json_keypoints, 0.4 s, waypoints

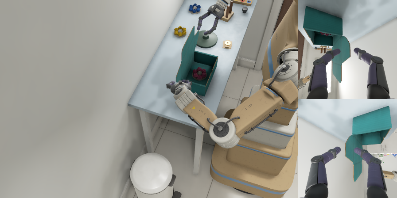R 459 -205 169, 39 70 -60, -87 49 0, 35, tips 0 -26 146, 0 26 147. L 470 172 170, 35 -71 -60, 90 45 0, 35, tips 0 25 146, 0 -26 146. Base. Camera 162 1053 1394, 27 -50 -82, -93 -37 -8
{"right": {"points": [411.4, -288.3, 241.3, 482.6, -218.4, 169.3, 434.8, -191.2, 169.3], "thumb": [0.0, -25.9, 145.9], "index": [0.0, 25.7, 146.7]}, "left": {"points": [427.1, 258.0, 242.7, 494.0, 184.5, 170.2, 445.0, 160.0, 170.4], "thumb": [0.0, 25.2, 146.3], "index": [0.0, -26.2, 146.4]}, "base": [0.0, 0.0, 0.000]}

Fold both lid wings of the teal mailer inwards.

{"right": {"points": [425.8, -262.5, 218.5, 491.3, -189.4, 146.4, 455.4, -169.0, 146.4], "thumb": [0.0, -18.2, 145.9], "index": [0.0, 18.2, 146.7]}, "left": {"points": [440.7, 230.7, 220.3, 501.8, 154.3, 147.9, 465.1, 135.9, 148.0], "thumb": [0.0, 16.4, 146.3], "index": [0.0, -19.4, 146.4]}, "base": [0.0, 0.1, 0.000]}
